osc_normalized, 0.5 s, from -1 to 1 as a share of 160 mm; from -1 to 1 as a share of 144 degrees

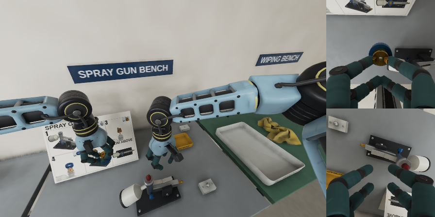R 391 -20 242, 0 -2 -100, -52 85 -1, 24, tips 19 -20 131, 19 20 131, -19 20 131, -19 -20 131. L 405 202 261, 0 -1 -100, 25 -97 1, 18, tips 19 17 130, 19 -18 131, -19 -4 125, -19 5 125. Base. Camera 143 -5 634, 84 -6 -54, -7 -100 0

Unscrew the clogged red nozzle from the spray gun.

[-0.056, 0.300, -0.093, 0.002, 0.001, -0.003, 0.58, 0.000, 0.000, 0.000, 0.000, 0.000, 0.000, 0.000, 0.000, 0.000, 0.000, 0.000, 0.000, 0.104, 0.301, -0.003, 0.000, 0.000, 0.000, 0.94, 0.000, 0.000, 0.000, 0.000, 0.000, 0.000, 0.000, 0.000, 0.000, 0.000, 0.000, 0.000, 0.000, 0.000, 0.000]
